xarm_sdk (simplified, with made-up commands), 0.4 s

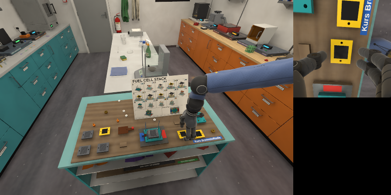R 566 -283 60, 0 0 -100, -100 -9 0, 68, tips 0 -46 177, 15 45 178, -15 45 178. Base. Head -4 42. Camera 139 -13 756, 74 -4 -67, -6 -100 0
arm.set_servo_cartesian([565.8, -282.6, 59.7, -180.0, 0.0, -84.8])
arm.set_gripper_position(380)
arm.move_thumb(0.0, -45.6, 176.7)
arm.move_index(15.2, 45.1, 178.1)
arm.move_middle(-15.2, 44.8, 178.2)
base.move(0.0, 0.0, 0.0)
head.move(-3.6, 42.0)

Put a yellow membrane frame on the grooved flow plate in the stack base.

arm.set_servo_cartesian([567.2, -282.3, 54.9, -179.7, -0.2, -85.3])
arm.set_gripper_position(383)
arm.move_thumb(0.0, -45.8, 176.8)
arm.move_index(15.2, 45.8, 178.1)
arm.move_middle(-15.2, 45.7, 178.3)
head.move(-3.8, 42.0)
